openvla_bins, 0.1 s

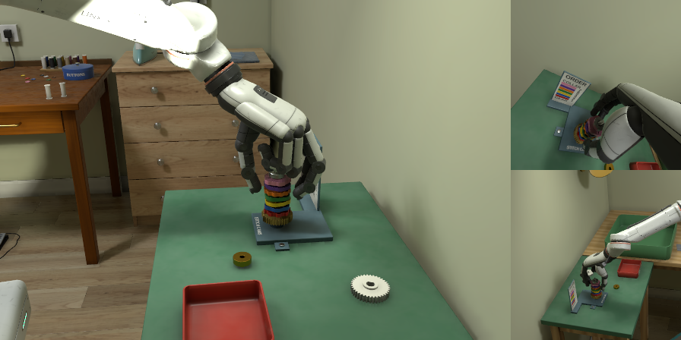R 39 24 876, 3 92 38, 98 5 -20, 57, tips 21 27 176, 33 105 178, 9 106 178, -14 57 94, -30 56 84. Base. Camera 454, -1 -92 -39

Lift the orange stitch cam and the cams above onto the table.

128 128 128 128 128 128 106 128 128 128 128 128 128 128 128 128 128 128 128 128 128 128 128 128 128
